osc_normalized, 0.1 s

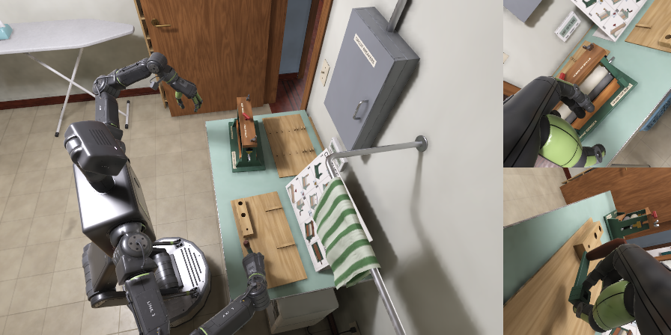R 410 -354 87, 45 13 -88, -6 99 12, 7, tips 15 31 124, 15 62 126, 7 45 63, -10 41 56, -22 42 51. L 398 331 321, 0 -1 -100, -83 56 0, 44, tips 15 -17 124, 24 -77 126, 6 -77 125, -10 -40 66, -21 -39 60. Base. Camera 216 -642 1212, 27 52 -81, 91 -42 3

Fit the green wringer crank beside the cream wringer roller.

[0.050, 0.118, 0.030, -0.033, -0.143, 0.145, 1.00, 0.000, 0.000, 0.000, 0.000, 0.000, 0.000, 0.000, 0.000, 0.000, 0.000, 0.000, 0.000, 0.000, 0.000, 0.000, 0.000, 0.000, 0.000, 0.000, 0.000, 0.000, 0.08, 0.000, 0.000, 0.000, 0.000, 0.000, 0.000, 0.000, 0.000, 0.000, 0.000, 0.000, 0.000, 0.000, 0.000, 0.000, 0.000, 0.000, 0.000]
